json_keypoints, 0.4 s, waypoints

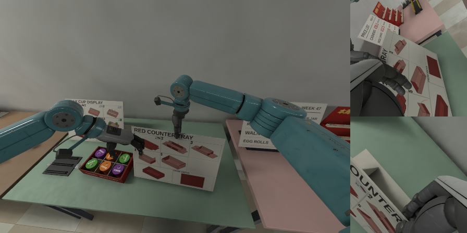R 466 -48 1090, -56 9 -82, 81 -14 -57, 0, tips 16 39 124, 21 52 124, 5 51 125. L 381 143 1103, 0 1 -100, -17 99 1, 72, tips 15 -3 124, 21 -91 126, 4 -90 125. Base. Camera 120 -8 1488, 77 -7 -64, -9 -100 0
{"right": {"points": [533.8, -59.3, 1188.1, 458.1, -46.9, 1095.3, 474.3, -49.6, 1083.9], "thumb": [15.8, 39.1, 124.2], "index": [20.7, 51.6, 124.0], "middle": [4.7, 51.0, 125.0]}, "left": {"points": [381.2, 142.6, 1223.3, 373.1, 188.6, 1103.6, 388.9, 98.0, 1103.0], "thumb": [14.7, -3.3, 124.4], "index": [21.3, -90.6, 125.6], "middle": [3.7, -89.9, 125.1]}, "base": [0.0, 0.0, 0.000]}

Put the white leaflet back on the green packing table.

{"right": {"points": [533.9, -62.2, 1173.1, 458.4, -46.2, 1080.7, 474.4, -49.6, 1069.2], "thumb": [18.3, 68.2, 110.2], "index": [19.5, 35.2, 115.5], "middle": [4.9, 41.7, 120.3]}, "left": {"points": [381.0, 143.0, 1223.3, 372.9, 189.2, 1103.6, 388.9, 98.1, 1103.1], "thumb": [14.8, -3.2, 124.3], "index": [21.3, -90.8, 125.6], "middle": [3.7, -90.1, 125.1]}, "base": [0.0, 0.2, 0.000]}
